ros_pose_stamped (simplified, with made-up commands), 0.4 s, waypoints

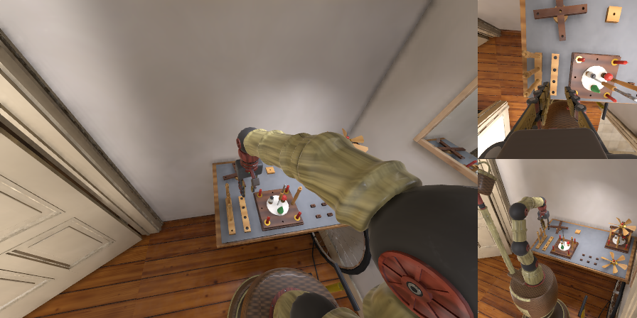R 441 163 233, 1 -1 -100, 28 -96 2, 34. Base. Camera 55 195 825, 69 1 -72, 2 -100 0
pose: {position: {x: 0.4408, y: 0.1629, z: 0.2330}, orientation: {x: 0.990, y: 0.142, z: 0.005, w: 0.007}}
gripper: {position: 0.0339}
base: {forward: 0.0000, left: 0.0000, turn_left: 0.000}

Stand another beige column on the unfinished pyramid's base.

pose: {position: {x: 0.4019, y: 0.2302, z: 0.2369}, orientation: {x: 0.996, y: 0.094, z: 0.000, w: -0.001}}
base: {forward: 0.0001, left: 0.0000, turn_left: 0.000}
